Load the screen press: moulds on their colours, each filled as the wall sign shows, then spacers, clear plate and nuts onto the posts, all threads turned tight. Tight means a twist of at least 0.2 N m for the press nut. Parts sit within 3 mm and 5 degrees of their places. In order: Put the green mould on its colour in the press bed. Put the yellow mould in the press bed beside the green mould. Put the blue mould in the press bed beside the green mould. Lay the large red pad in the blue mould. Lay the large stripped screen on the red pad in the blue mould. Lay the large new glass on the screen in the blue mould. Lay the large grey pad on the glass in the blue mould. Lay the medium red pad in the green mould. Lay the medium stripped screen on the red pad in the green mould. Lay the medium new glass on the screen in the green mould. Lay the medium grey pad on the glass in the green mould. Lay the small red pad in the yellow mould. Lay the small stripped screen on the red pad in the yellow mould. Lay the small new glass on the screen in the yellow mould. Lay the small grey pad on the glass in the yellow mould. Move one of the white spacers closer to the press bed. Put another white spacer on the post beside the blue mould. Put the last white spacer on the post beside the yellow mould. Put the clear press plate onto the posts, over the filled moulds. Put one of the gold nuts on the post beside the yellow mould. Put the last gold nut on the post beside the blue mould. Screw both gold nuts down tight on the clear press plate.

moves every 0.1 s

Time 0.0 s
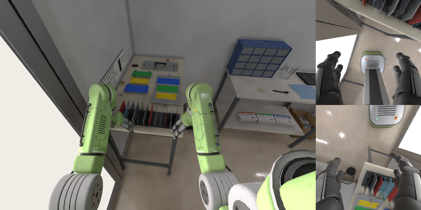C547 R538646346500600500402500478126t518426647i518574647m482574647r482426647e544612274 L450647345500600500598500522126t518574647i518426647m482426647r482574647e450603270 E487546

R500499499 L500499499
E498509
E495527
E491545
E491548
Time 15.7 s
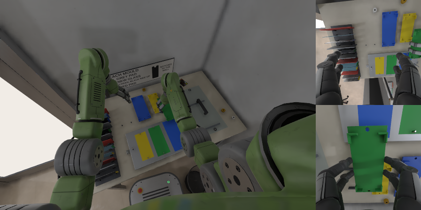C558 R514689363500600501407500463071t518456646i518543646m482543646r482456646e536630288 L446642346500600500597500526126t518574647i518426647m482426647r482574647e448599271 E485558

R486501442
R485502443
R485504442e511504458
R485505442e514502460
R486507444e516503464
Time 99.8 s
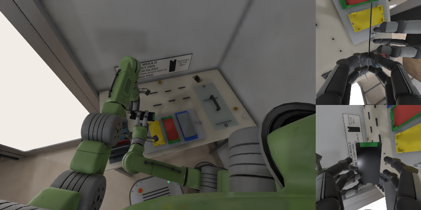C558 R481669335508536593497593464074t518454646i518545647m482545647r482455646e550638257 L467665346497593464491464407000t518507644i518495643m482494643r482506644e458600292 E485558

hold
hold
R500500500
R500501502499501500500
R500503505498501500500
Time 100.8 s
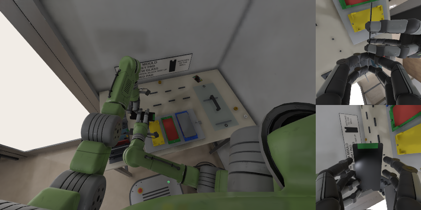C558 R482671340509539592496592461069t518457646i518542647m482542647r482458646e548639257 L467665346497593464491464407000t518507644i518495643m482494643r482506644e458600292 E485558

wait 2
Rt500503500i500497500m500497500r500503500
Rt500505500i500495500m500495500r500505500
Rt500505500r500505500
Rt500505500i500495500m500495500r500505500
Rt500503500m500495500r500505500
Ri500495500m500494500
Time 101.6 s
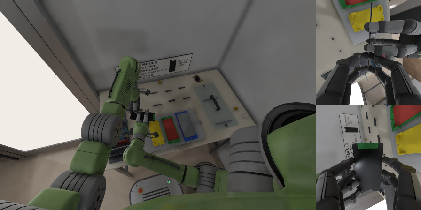C558 R482671340509539592496592461062t518461647i518539647m482539647r482461647e548639257 L467665346497593464491464407000t518507644i518495643m482494643r482506644e458600292 E485558

Ri500495499
Rm500495499
hold
hold
Lt500488494i500518490m500518491r500480489
Lt500500501i500501500m500501500r500499500
Lt500501500i500499500m500499500r500501500
Lt500501500i500499500r500501500
Lt500501499i500499499m500499499
Lr500500499
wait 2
L500497500t500505501i500494501m500495501r500506501
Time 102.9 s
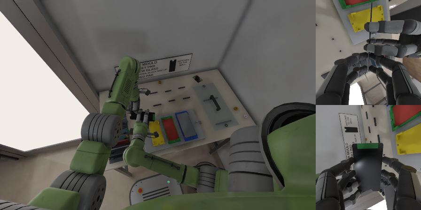C558 R482671340509539592496592461062t518460647i518539646m482539646r482461647e548639257 L467665346497593464491464407002t518510644i518492643m482491643r482509644e458600292 E485558

L500492502t500508502i500491502m500492502r500508502
R503501500498501502500 L498487502501499500500i500491503m500492503r500508502
R509503500495503506500 L494483501502498501500t500504501i500494502m500494502r500506501
R518506500489507513500 L483488494504496501500t500499500i500501500m500501500r500498500
R528509501482511520500 L470499483507494501500t500488496i500517494m500517494r500483494
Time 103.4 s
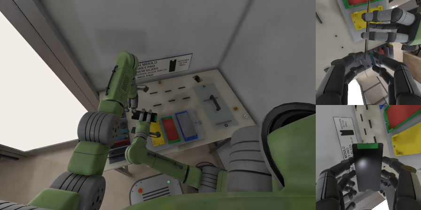C558 R486673340509547588485588454062t518460647i518539646m482539646r482461647e551638256 L464659346497594467495467406018t518517646i518483646m482483646r482517646e456597290 E485558

R534512499477515524500 L459510474509492502500t500498501i500502501m500502501r500498501
R537513496475519524500 L453516469511490502500t500492497i500513495m500513495r500488495
R536513494474522523500 L451521467511489502500t500504502i500493503m500493503r500507503e482532449
R536513493474524521500 L452526468511489501500t500504502e485528450
R534513492473526518500e494498496 L457531471510489501500e490529454
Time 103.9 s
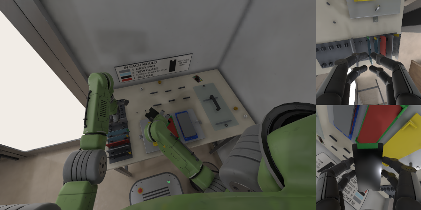C558 R505681338506584554435545438062t518460647i518539646m482539646r482461647e554636249 L440668332499599486513486402008t518513646i518489645m482489645r482512645e447613265 E485558

R533514491473527516500e483496505 L463535475510490501500e494529459
R530515490473528512500 L473533481509492500500
R526516490474527509500 L484525488506494500500
R520518492477523506500 L492516494503496501500
R513520494484516503500
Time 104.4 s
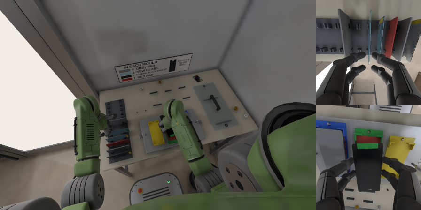C558 R519690333501600508406503467062t518460647i518539646m482539646r482461647e546634256 L428682324500600499526499403014t518515647i518485647m482485647r482515646e446623250 E485558

R507518496491510501500 L500501499501500500500
R503514497
R501508498 L501499498500500500500
hold
hold
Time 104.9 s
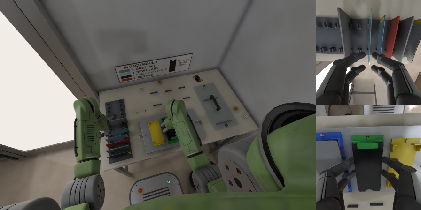C558 R521696331500600500403500475062t518460647i518539646m482539646r482461647e545636258 L428683324500600500526500404014t518515647i518485647m482485647r482515646e446624249 E485558

hold
R500500500
hold
L500501498
R500500499 L500503498
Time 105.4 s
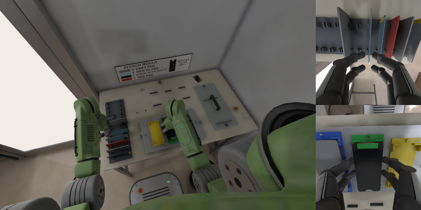C558 R521696331500600500403500475062t518460647i518539646m482539646r482461647e545636258 L428683324500600500526500404014t518515647i518485647m482485647r482515646e446624249 E485558

R500501499 L501506497
R500502499500500501500 L501510497500501500500
R500503499 L501513497t500499500i500501500m500501500r500499500
R500504499 L500512499t500492497i500511496m500511496r500489496
R500504499 L500509499t500497500i500502500m500502500r500498500
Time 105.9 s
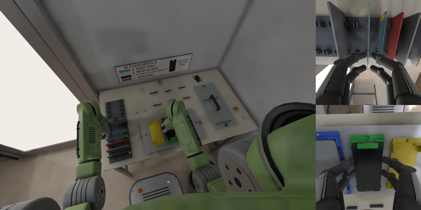C558 R520698331499600500403499475062t518460647i518539646m482539646r482461647e545636258 L428689323500600500525500403004t518511645i518490645m482491645r482510645e446626248 E485558

L500506499t500494498i500508497m500508497r500492497
R501501499 L500504499t500487494i500518491m500518491r500482491
Lt500502501i500497502m500497502r500503502
Lt500506502m500494503r500506503
Ri500497500m500497500r500504499 Lt500500501i500501500m500501500r500499500
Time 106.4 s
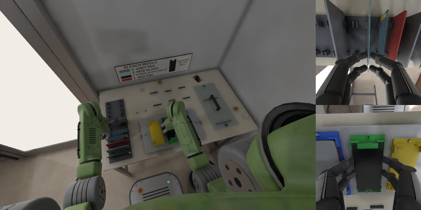C558 R521699331499600500403499475062t518460647i518539646m482539646r482461647e545636258 L428690323500600500525500403005t518511646i518490646m482490646r482511646e446626249 E485558

Rt500501500i500499500m500499500r500501500 Lt500485493i500522489m500522489r500479489
Rt500499500i500501500m500501500r500499500 Lt500473485i500536476m500536476r500464476
Rt500498500i500501500m500501500 Lt500500501i500501500m500501500r500499500
R500499499t500498500i500502500m500502500r500498500 Lt500489495i500516492m500516492r500483492
Rt500497500i500503500m500503500r500497500 Lt500478487i500531480m500530480r500469480
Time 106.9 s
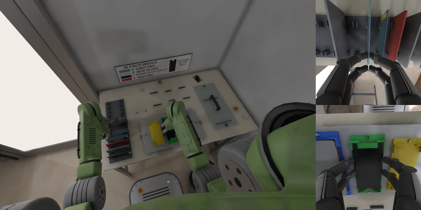C558 R520699331499600500403499475066t518458647i518541646m482541647r482459647e545636258 L428690323500600500526500403000t518506645i518494645m482494645r482506645e446626248 E485558

Rt500496500i500504500m500504500r500496500 Lt500473482i500537472m500537472r500463472
Lr500464473
Lm500536473
hold
Lt500475483
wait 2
R500496499501500500500 L500496499
R499491500502499500500 L500491499
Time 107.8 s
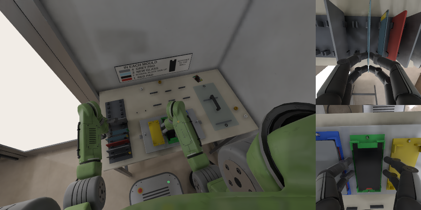C558 R520698331499600501403499475073t518455647i518544646m482545647r482456647e545636257 L428690323500600500525500403000t518505645i518495644m482495644r482506644e446626248 E485558

R497484501506494499500 L501482499
R493479502512487498500i500501500m500501500r500499500 L501472500
R487476503519480495500 L501462506499502500500
R481476504524476492500 L503458514496504500500
R476477505526473489500 L509465530493506500500
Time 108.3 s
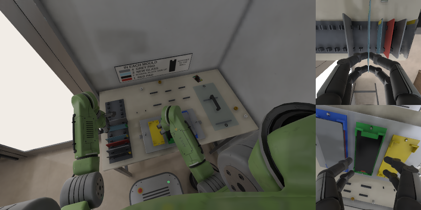C558 R515688334503596527414516452074t518455647i518545646m482545647r482455647e550635250 L428675326500600498523498403000t518505645i518495644m482495644r482506644e445620253 E485558

R472478506527473487500 L515476544491508500500
R469479505527475484500 L525487550490509500500
R466480503527476482500 L535493548489510500500
R464481501526478479500 L546495535489510499500
R462482498526480477500 L553494520490510499500e521475541
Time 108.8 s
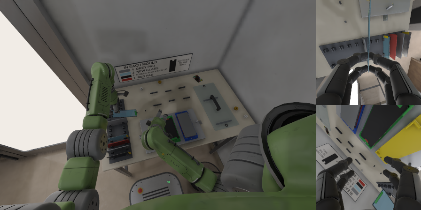C558 R498676337507570571454565440074t518455647i518545646m482545647r482455647e558635250 L443667348498598478506478403000t518505645i518495644m482495644r482506644e448606284 E485558

R461483494525482476500 L556494503491510498500e524480525
R463485492523485476500e491502510 L553493491492509498500e523483515
R471489493518490482500e482507511 L539494487494506498500
R481493495512495488500e485506507 L524495490496504498500
R490497497506498494500e492503503 L511498494
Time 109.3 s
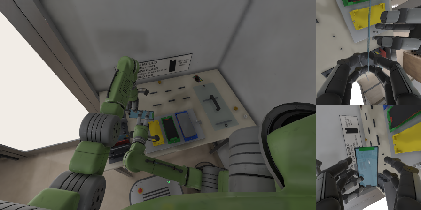C558 R482669335509537592495593463074t518455647i518545646m482545647r482455647e550638257 L466665346496594465493465407000t518505645i518495644m482495644r482506644e458599292 E485558

L503499498499501499500
hold
hold
R501499499
hold
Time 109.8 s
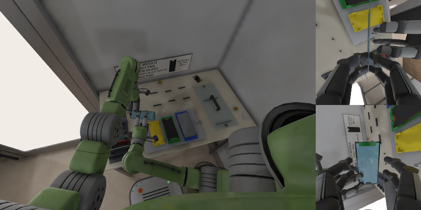C558 R481669335509536593497593464074t518455647i518545646m482545647r482455647e550638257 L467665346497593464491464407000t518505645i518495644m482495644r482506644e458599292 E485558

L500499499
R500500501 L500499499
R501501503501500500500
R501502505502500500500
R502503508502500501500
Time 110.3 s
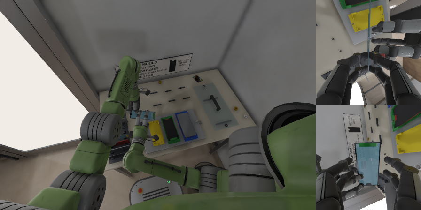C558 R481669337508535593497594466074t518455647i518545646m482545647r482455647e550639257 L467665346497593464492464407000t518505645i518495644m482495644r482506644e458599292 E485558

R502503509502500501500
R501503509i500499500m500499500r500501500
R500502507t500504500i500494500m500494500r500506500
R500501504t500502500i500498500m500498500r500502500
Rt500504500i500495500m500495500r500505500
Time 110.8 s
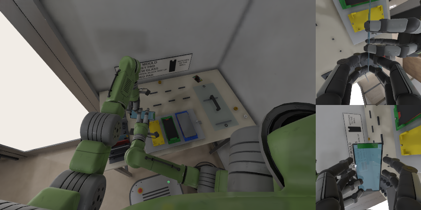C558 R482671341508533594496594467068t518457647i518542646m482542647r482458647e549639257 L467665346497593464492464407000t518505645i518495644m482495644r482506644e458599292 E485558

Rt500499500i500502500m500501500r500498500
Rt500502500i500497500m500497500r500503500
Rt500505500i500495500m500495500r500505500
Rt500505500i500495500r500505500
Rt500501500i500499500m500499500r500501500
Rt500503499i500494499m500494499r500505499
hold
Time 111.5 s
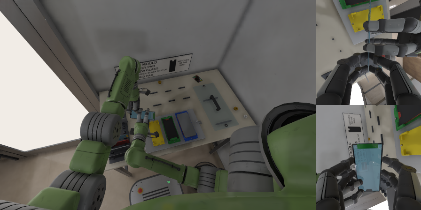C558 R482671341508533594496594467063t518460647i518539646m482540647r482460647e549639257 L467665346497593464491464407000t518505645i518495644m482495644r482506644e458599292 E485558

Rt500503500
Ri500495500m500495500
Ri500496500
hold
hold
Rt500501500i500498500m500498500r500503500
Rt500499500i500499500m500499500r500500501
Ri500501500m500501500r500499500
Rt500498500i500502500m500502500r500498500
Rt500498500i500503500m500503500r500498500
Rt500497500i500503500m500503500r500497500
Rt500498500r500498500
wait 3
R500499498501500500500
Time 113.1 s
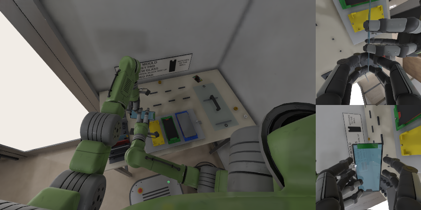C558 R482671341508533594496594467070t518456647i518543646m482543647r482457647e549639257 L467665346497593464492464407000t518505645i518495644m482495644r482506644e458599292 E485558

hold
Rt500505500i500495500m500495500r500505500
hold
Rt500505500i500495500m500495500r500505500
Rt500501500i500498500m500498500r500502500
Rt500503499i500495499m500495499r500505499
hold
Ri500495500
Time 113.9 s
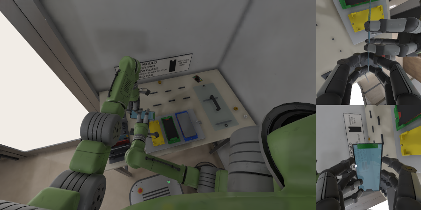C558 R482671341508532594496595468063t518460646i518539647m482539646r482461646e549639257 L467665346497593464491464407000t518505645i518495644m482495644r482506644e458599292 E485558

Rt500503500
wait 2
Lt500487493i500520489m500520489r500480489
Lt500501500i500501500m500501500r500499500
Li500499500m500499500r500501500
Lt500501500i500499500m500499500r500501500
Lt500501499i500499499m500499499
Lr500500499
